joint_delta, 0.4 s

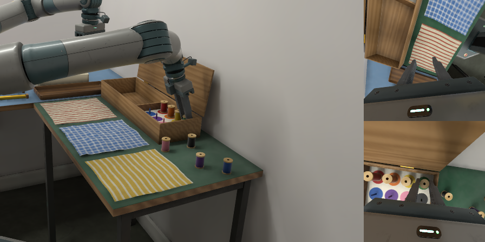R joints 105 21 -118 81 -90 61 -118, 777 -121 832, 34 -1 -94, -1 -100 0, 30. L joints 100 50 -82 112 102 -102 3, 545 266 955, 0 0 -100, -87 -49 0, 54. Torso joints 568. Base. Camera -29 -1290 1382, 52 77 -37, 84 -53 8

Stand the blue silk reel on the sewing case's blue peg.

R504501499506497500506513 B500500500
